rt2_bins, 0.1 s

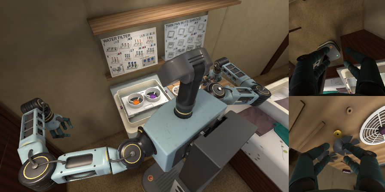R 277 -645 85, 21 -27 -94, 79 61 0, 33, tips 18 -24 131, 19 25 131, -19 24 131, -19 -25 131. L 452 444 178, -9 -15 -98, 86 -50 0, 33, tips 18 25 131, 19 -25 131, -19 -25 131, -19 25 131. Base. Camera -133 283 828, 59 -37 -72, -58 -81 -6

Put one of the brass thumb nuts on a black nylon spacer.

0 128 129 122 128 128 128 180 128 128 128 128 128 128 128 128 128 128 128 128 128 128 128 128 128 128 181 128 128 128 128 128 128 128 128 128 128 128 128 128 128 128
